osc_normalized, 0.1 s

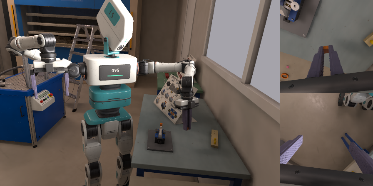R 283 -370 326, 0 0 -100, 0 100 0, 128. L 523 301 140, 18 2 -98, -7 100 1, 13. Base. Camera 1279 -381 678, -84 42 -33, 42 90 6

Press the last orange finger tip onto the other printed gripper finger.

[0.000, 0.000, 0.000, 0.000, 0.000, 0.000, -1.00, -0.130, -0.124, 0.006, 0.000, -0.004, -0.199, 1.00, 0.000, 0.000, 0.000]
